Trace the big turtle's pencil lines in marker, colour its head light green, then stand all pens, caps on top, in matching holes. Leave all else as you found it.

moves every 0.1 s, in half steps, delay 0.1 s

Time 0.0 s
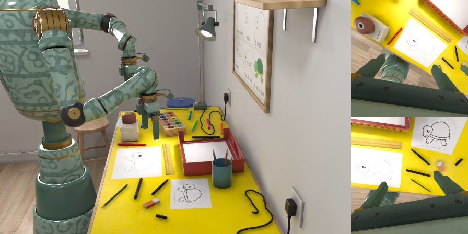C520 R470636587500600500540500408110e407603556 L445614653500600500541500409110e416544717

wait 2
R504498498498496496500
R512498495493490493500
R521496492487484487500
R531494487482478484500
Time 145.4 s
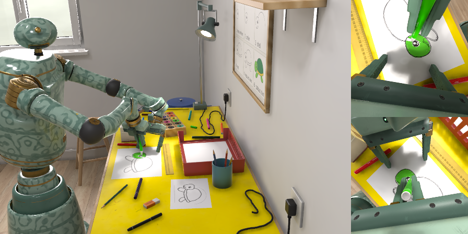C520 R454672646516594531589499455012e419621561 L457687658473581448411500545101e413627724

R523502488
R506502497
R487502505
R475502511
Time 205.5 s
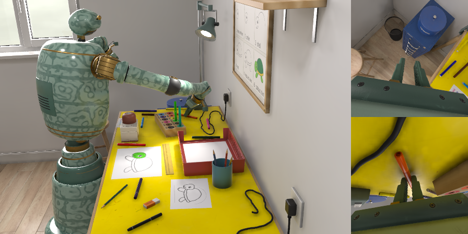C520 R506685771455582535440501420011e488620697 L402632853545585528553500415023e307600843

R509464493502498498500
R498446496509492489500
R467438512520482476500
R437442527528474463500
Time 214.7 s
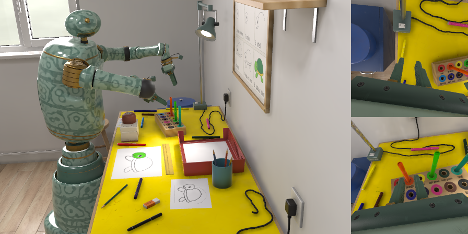C520 R479654741576561521526502403023e459612663 L493649800526596496490498401027e416605841

R542426427499512528500e512442426 L547588529506496542500
R554442424497512530500e506450423 L539580524506496534500
R562462419498514534500 L522566516506498521500
R567478414498516534500 L507550507505498508500
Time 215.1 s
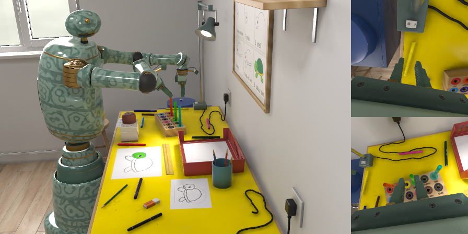C520 R489639725562577515517505402023e462601647 L502668805497600499493499400027e433611826

R567498412496518535500 L500526502
R565518413496518535500
R562540417495516533500 L500498500500500500500
R556556422493516529500
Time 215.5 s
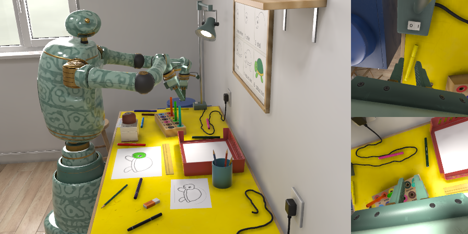C520 R504641706540591506502506400023e461598634 L503673806495600501494500400027e435613822

R549562432493514525500
R538564446494512521500
R524554463497508512500
R514542478499504506500
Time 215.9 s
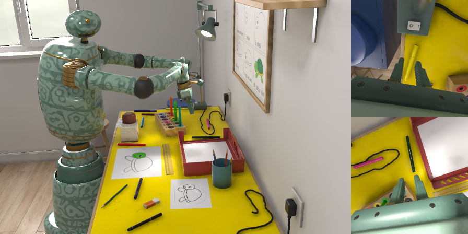C520 R514655692523597499492501400023e460603633 L503673806495600501494500400027e435613822

R505520491498502502500
R500506498
hold
hold
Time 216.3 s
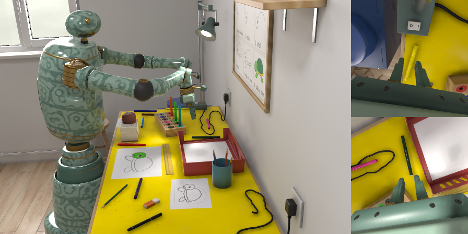C520 R515659690521598498490500400023e459606634 L503673806495600501494500400027e435613822

R500498500
hold
L498500498
L499512490500502500500
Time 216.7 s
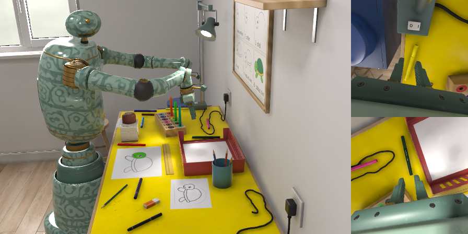C520 R515659690521598498490500400023e459606634 L503673806495600501494500400027e435613822

L498528482500504500500
L496544484
L495552492
L496544496
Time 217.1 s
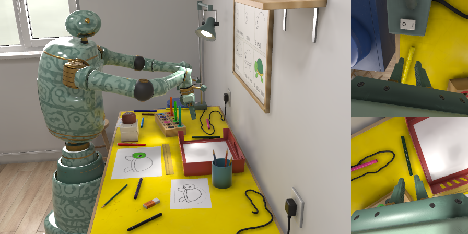C520 R515659690521598498490500400023e459606634 L502680803494600501492500400027e436616820

L498530498
L498520502
L498516500
L498508500
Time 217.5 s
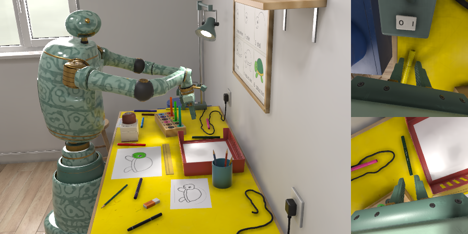C520 R515659690521598498490500400023e459606634 L502687803494600501492500400027e435620818

hold
hold
hold
hold
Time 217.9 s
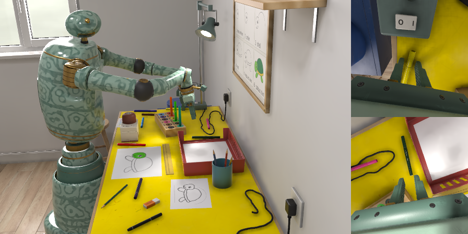C520 R515659690521598498490500400023e459606634 L502688803495600501492500400027e435620818

hold
hold
hold
hold
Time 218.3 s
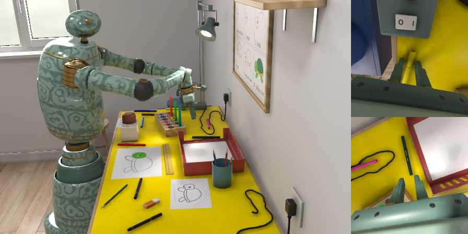C520 R515659690521598498490500400023e459606634 L502688803495600501492500400027e435620818

hold
hold
hold
hold
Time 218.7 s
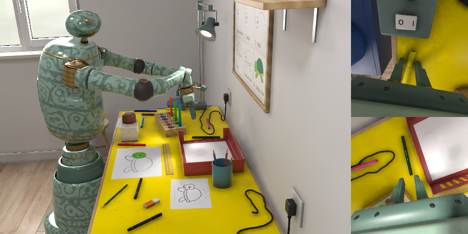C520 R515659690521598498490500400023e459606634 L502688803495600501492500400027e435620818

hold
hold
hold
hold
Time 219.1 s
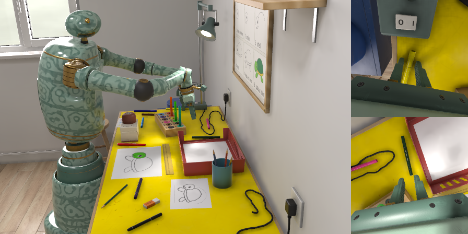C520 R515659690521598498490500400023e459606634 L502688803495600501492500400027e435620818

hold
hold
hold
hold
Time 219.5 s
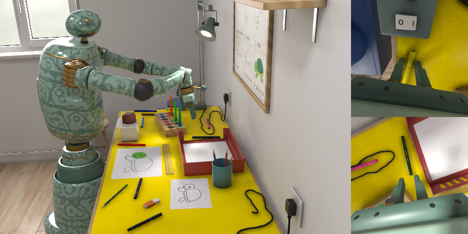C520 R515659690521598498490500400023e459606634 L502688803495600501492500400027e435620818

hold
hold
hold
hold
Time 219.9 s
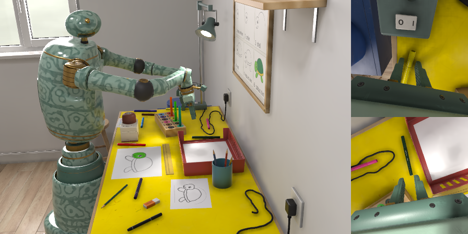C520 R515659690521598498490500400023e459606634 L502688803495600501492500400027e435620818

hold
hold
hold
hold
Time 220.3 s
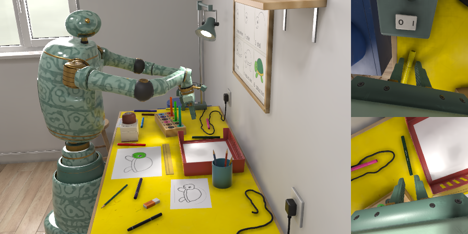C520 R515659690521598498490500400023e459606634 L502688803495600501492500400027e435620818

hold
L500500500500500500473
hold
hold
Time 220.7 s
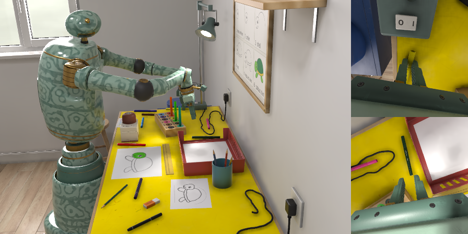C520 R515659690521598498490500400023e459606634 L502688803495600501492500400012e435620818

hold
L500494498
L500472498
L498446496500500498500
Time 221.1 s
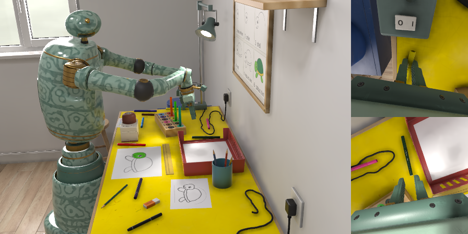C520 R515659690521598498490500400023e459606634 L502687803495600501492500400011e435620818

L492418485499500494500
L486402467499498490500
L477402450500496484500
L469408435500496480500
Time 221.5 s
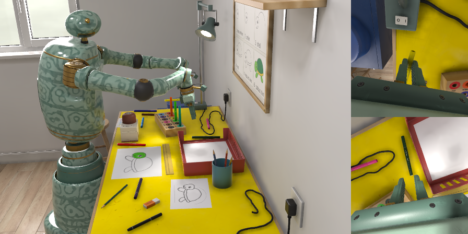C520 R515659690521598498490500400023e459606634 L500668798502600501493501400011e433614824

L466416425499496476500
L463422417499496474500
L458430412499496472500
L456436408499496472500
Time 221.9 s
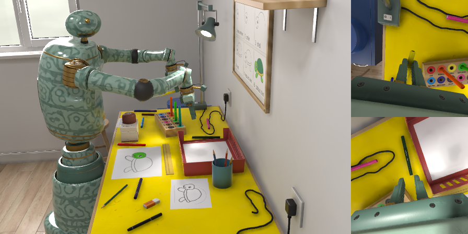C520 R515659690521598498490500400023e459606634 L493651781521598502496503400011e430607830

L456446404499496470500
L455454400499496468500
L453468398496496466500
L451480397496496466500
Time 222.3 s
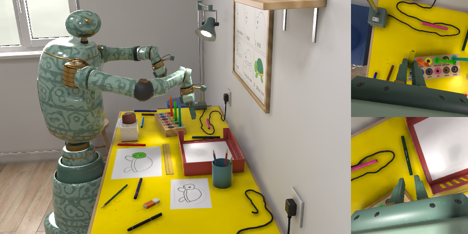C520 R515659690521598498490500400023e459606634 L483640760544590503500503400011e434602827

L455496402496496466500
L467510415497496470500
L492520443498496480500
L515524470499498492500
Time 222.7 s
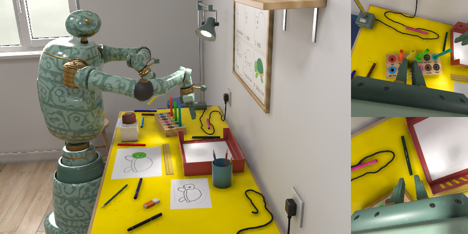C520 R515659690521598498490500400023e459606634 L475640740564577503504500400011e445602812

L515516490
Le496516502
hold
L500500502500500498500
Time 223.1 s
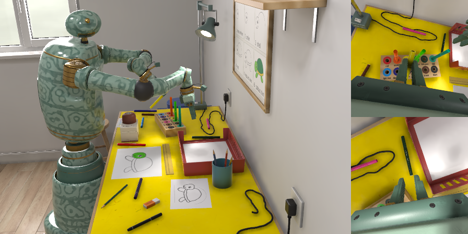C520 R515659690521598498490500400023e459606634 L478643738565576503504500400011e447606808

L500500502
hold
L500498500500500498500
L506502499501500488500
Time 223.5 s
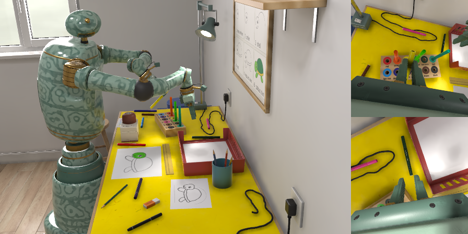C520 R515659690521598498490500400023e459606634 L478643738566575503504500400011e446606809

L514506500501500476500
L522508500500500462500
L526508501501500450500
L526508501502500445500e489538495
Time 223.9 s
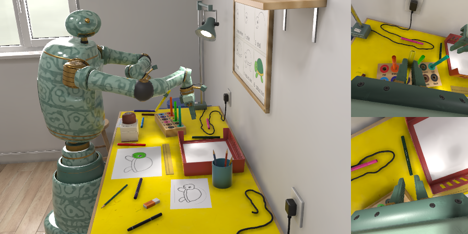C520 R515659690521598498490500400023e459606634 L482645738580559503504500400011e445611808

L524510501502500445500e495528490
L522508500502500447500e497524488
L520506500501500452500e491532489
L514504499500502460500e487534493
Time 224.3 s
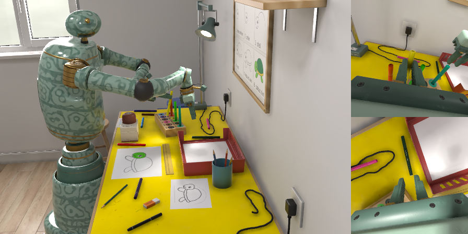C520 R515659690521598498490500400023e459606634 L488647738597523504505500400011e443618806

L506502499501502472500
L504500502500500486500
hold
hold
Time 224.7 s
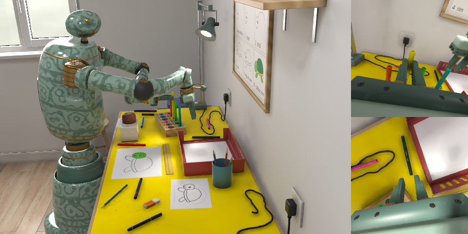C520 R515659690521598498490500400023e459606634 L489648739600506504504499400011e442624805

hold
L500506500
L500514500e492514501
L498518500e490518501
L498514500e492514501
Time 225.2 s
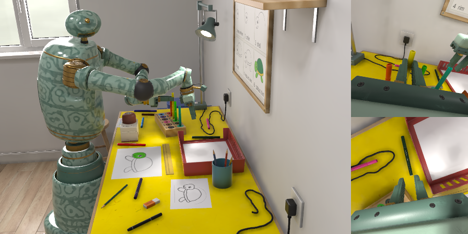C520 R515659690521598498490500400023e459606634 L490650739600506504504499400011e441625805

L498508500e494508501
Le498504502
hold
hold
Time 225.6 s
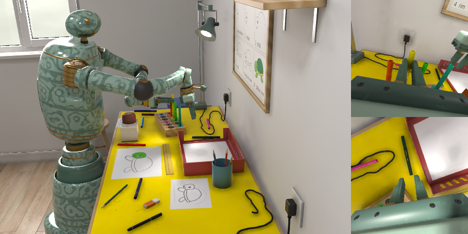C520 R515659690521598498490500400023e459606634 L489651739600506504504499400011e440627805

L500498500
L500504500
L498518500
L498530500
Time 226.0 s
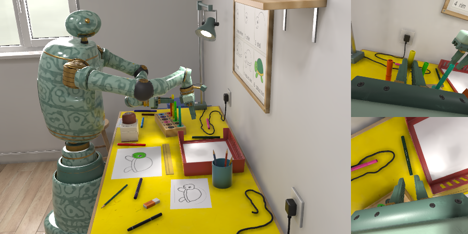C520 R515659690521598498490500400023e459606634 L490652739600506504504499400011e440627805

L500530500
L498522498
L498510498
L498502500
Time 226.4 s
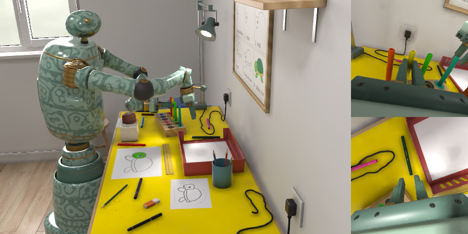C520 R515659690521598498490500400023e459606634 L489658739600506504504499400011e439630804

hold
hold
hold
hold
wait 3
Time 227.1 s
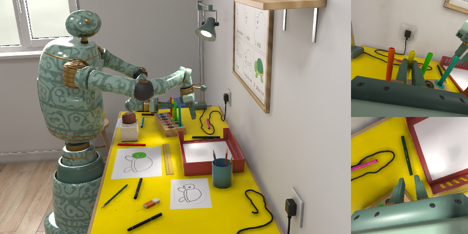C520 R515659690521598498490500400023e459606634 L489658739600506504504499400011e438630804

hold
hold
hold
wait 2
R498498500500500500504 L500500500500500500512
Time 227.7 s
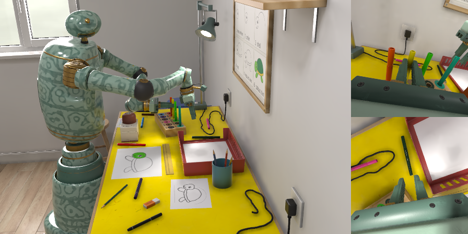C520 R515659690521598498490500400023e459606634 L489658739600506504504499400011e438630804

hold
hold
R500500500
R500502500 L496496500
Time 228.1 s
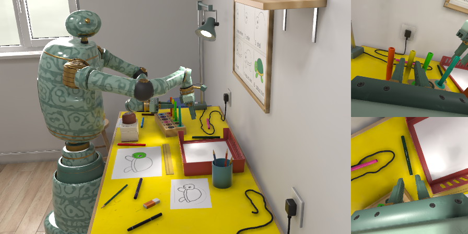C520 R515659690521598498490500400027e459606634 L489658739600506504504499400023e439630804

R502524500499500494500 L476488499e496502502
R504546500499500486500 L452478503502500502500
R506554499499498488500 L437476533512498517500
R508548499499498494500 L435482569524494538500e465492566
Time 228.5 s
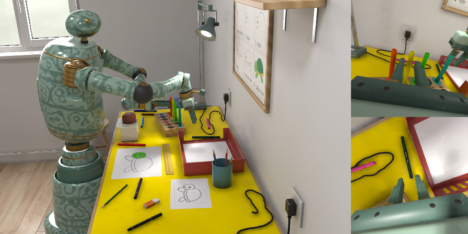C520 R516666690527596497490500400027e458609634 L482655740600509504504501400023e437631805

R506530501 L456488599528492551500e465460586
L482492617524492558500e468426596
L497484621519494560500e461396603
L503472620510496559500e444380600
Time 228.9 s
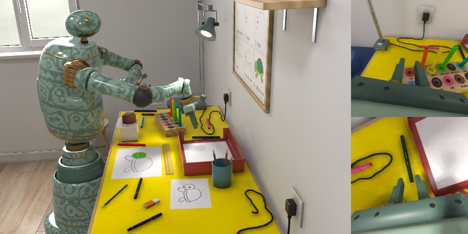C520 R517671690528596497491500400027e458613635 L475653762588545513504522402023e430622823

R498498500 L506458612498498555500
L509446602487500552500
L517434583478506543500
L523432566473510533500
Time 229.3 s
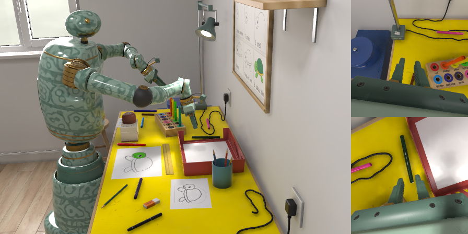C520 R517671690528596497491500400027e458613634 L477643785564576510495517402023e413598843

L527444545476510521500
L525460525483508512500
L515478512492504505500
L504494504498502500500
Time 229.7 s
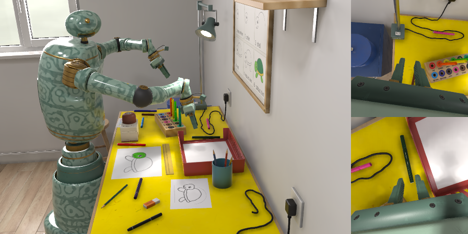C520 R517671690528596497491500400027e458613634 L482632794552585493487500401023e402591848

hold
hold
hold
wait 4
R508524499
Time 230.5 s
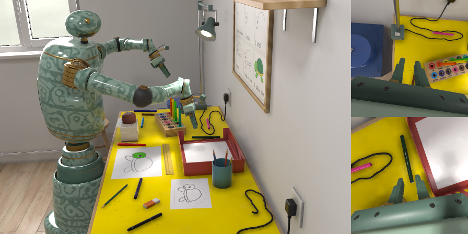C520 R517671690528596497491500400027e458613634 L482632794553585493487500401023e402591848

R516548498
R516556498
R514550499
R510538499
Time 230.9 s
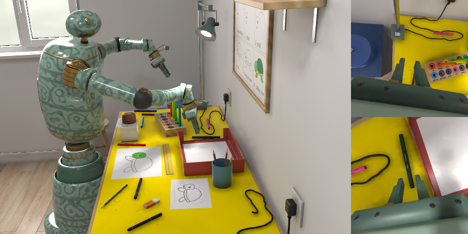C520 R520680690528596497491500400027e457617638 L482632794553585493487500401023e402591848

R506522497
R502510500
hold
hold
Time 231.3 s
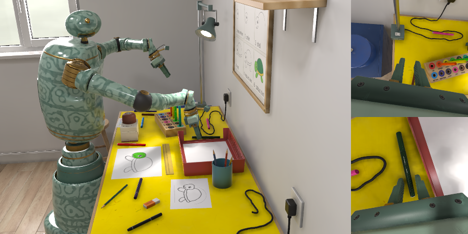C520 R522686690528596497491500400027e456620640 L482632794553585493487500401023e402591848

hold
hold
R500498498500500500473
hold
hold
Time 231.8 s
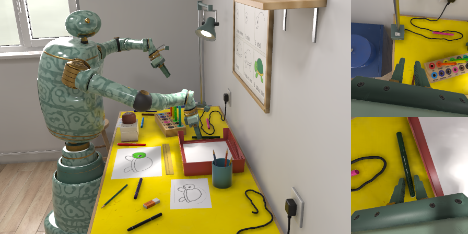C520 R522686690528596497491500400011e456620640 L482632794553585493487500401023e402591848

hold
R498494500
R492472501500498500500
R488442501498492500500
R480412498494480501500
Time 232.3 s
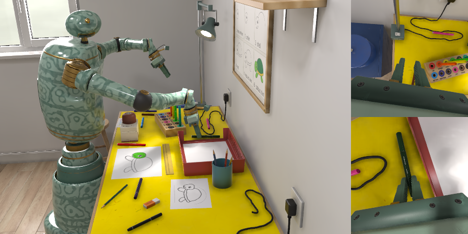C520 R521683690528596498492500400011e457619639 L482632794553585493487500401023e402591848

R471390495490468503500
R465380492487450505500
R461380490483436508500
R457388493479426508500
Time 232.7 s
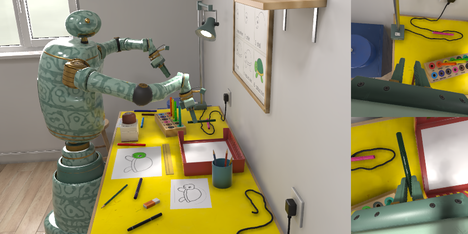C520 R516661689528596498517493402011e458609631 L482632794553585493487500401023e402591848

R455400495479420508500
R454416501479416508500
R456438505479418510500
R457460511479418510500
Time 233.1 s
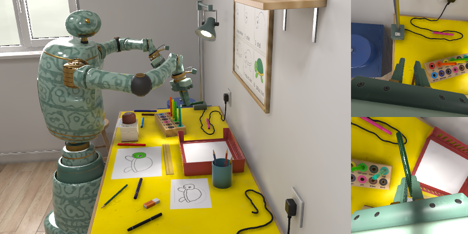C520 R506639688524597498569482430011e458597626 L482632794553585493487500401023e402591848

R458478517481416508500
R460496520481416508500
R462510520481418510500
R462522522481418510500
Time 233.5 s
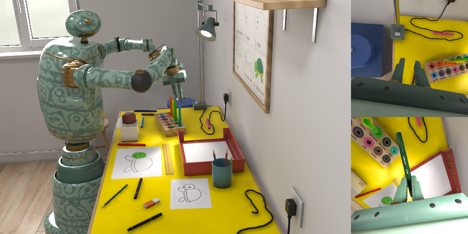C520 R497634691520598496597480488011e459595628 L482632794553585493487500401023e402591848

R462528524483418510500e502536522
R464534522485418510500e500544522
R464538522485418512500e501546524
R466542522485418512500
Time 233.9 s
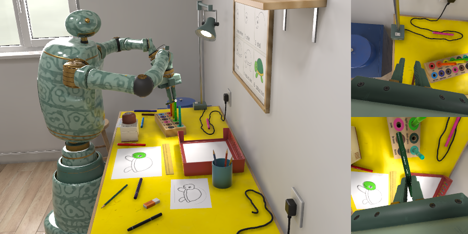C520 R489640696515599494586490550011e459602632 L482632794553585493487500401023e402591848

R468544522485418512500
R468546520485418512500
R468546518487418511500
R469546515487418513500
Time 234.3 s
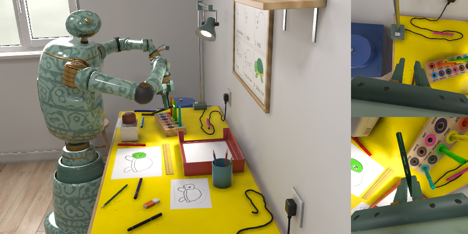C520 R482651701511599490540505592011e459612638 L482632794553585493487500401023e402591848

R471544511488418515500e494528517
R471544511488418515500e494520515
R473544509488418515500e494518515
R473542507488418517500e492524515
